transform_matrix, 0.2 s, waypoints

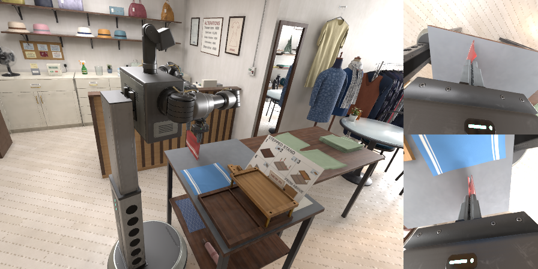R 411 67 185, 0 1 -100, -99 15 0, 3. L 443 263 186, 0 0 -100, 99 -16 0, 2. Base. Camera -314 -921 854, 54 71 -45, 82 -56 8
right matrix: -0.153 -0.988 -0.002 0.411 -0.988 0.153 0.010 0.067 -0.009 0.003 -1.000 0.185; gripper: 0.003
left matrix: 0.158 0.988 0.004 0.443 0.988 -0.158 -0.004 0.263 -0.003 0.005 -1.000 0.186; gripper: 0.002
base: 0.000 0.000 0.000

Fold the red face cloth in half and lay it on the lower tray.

right matrix: -0.154 -0.988 -0.003 0.413 -0.988 0.154 0.006 0.067 -0.005 0.004 -1.000 0.191; gripper: 0.005
left matrix: 0.155 0.988 0.003 0.445 0.988 -0.155 -0.003 0.263 -0.002 0.003 -1.000 0.191; gripper: 0.005
base: 0.000 0.000 0.001
